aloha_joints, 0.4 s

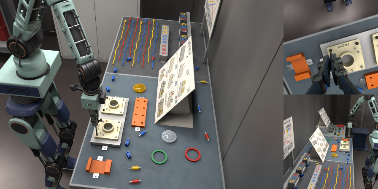R joints 10 23 -24 125 15 36 -43, 360 -199 139, -1 0 -100, 3 100 0, 4. Torso joints 452. Base. Camera 589 -889 1001, -4 71 -70, 99 9 4
[0.172, 0.402, -0.417, 2.174, 0.266, 0.621, -0.751, 0.03, 0.452, 0.000, 0.000, 0.000]

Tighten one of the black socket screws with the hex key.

[0.346, 0.380, -0.215, 2.176, 0.130, 0.602, -1.519, 0.00, 0.452, 0.000, 0.000, 0.000]
